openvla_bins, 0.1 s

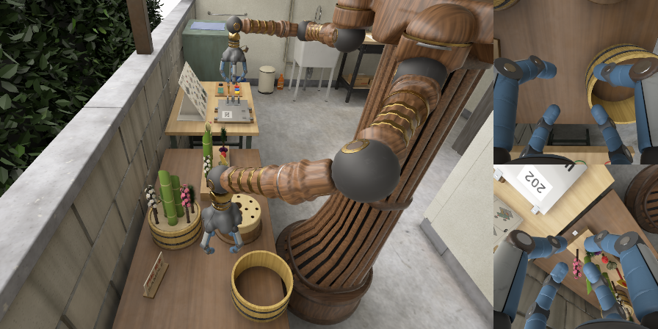R -76 -486 1539, -4 79 61, 10 62 -78, 41, tips 0 -30 179, 30 0 179, 0 30 179, -30 0 179. L -86 266 944, -5 79 61, 65 -44 62, 77, tips 0 47 179, 49 0 179, 0 -50 179, -49 0 179. Base. Camera 1004, 5 -79 -62

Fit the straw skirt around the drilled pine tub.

128 128 128 128 128 128 53 128 128 128 128 128 128 128 128 128 128 128 128 128 128 128 128 128 128 143 128 133 128 133 128 128 128 124 128 123 128 128 128 128 128
